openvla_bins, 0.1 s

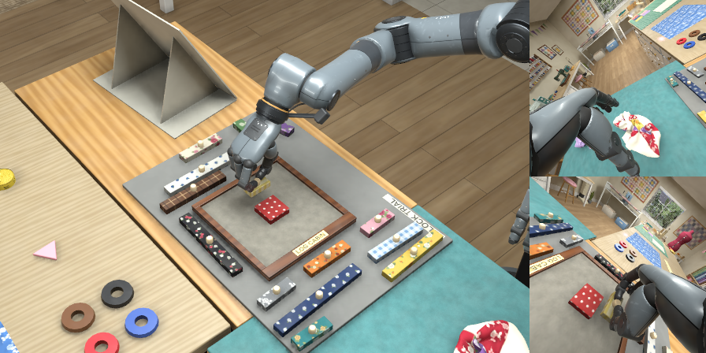R -21 14 1472, -4 75 67, -69 46 -55, 2, tips 17 32 107, 25 55 108, 6 45 63, -13 42 57. L 404 57 1116, 0 71 70, 58 -57 58, 96, tips 17 13 122, 29 -106 123, 6 -107 125, -18 -107 121. Camera 1114, 0 -71 -70

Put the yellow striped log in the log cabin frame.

128 128 128 128 128 128 0 128 128 128 128 128 128 128 128 128 128 128 128 128 128 128 128 128 128 255 128 128 128 128 128 128 128 128 128 128 128 128
